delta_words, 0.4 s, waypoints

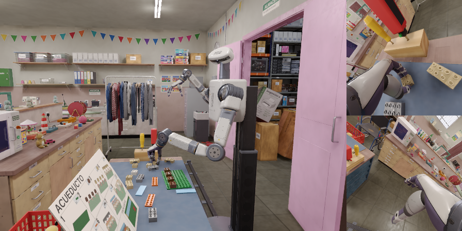R 19 70 1882, 0 100 0, -100 0 -7, 96, tips 15 -12 123, 21 106 124, 4 106 125, -13 107 122, -28 104 102. L -114 487 1341, 0 100 0, 74 0 -68, 26, tips 15 -27 124, 23 -68 125, 6 -68 125, -9 -40 61, -21 -40 55. Base. Camera 522, 0 13 99, 100 0 0

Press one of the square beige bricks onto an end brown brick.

L right 2 up 19 near 2 ccw 2 close 15t503474490i499515496m500514495r499499496l500499497 B500500500
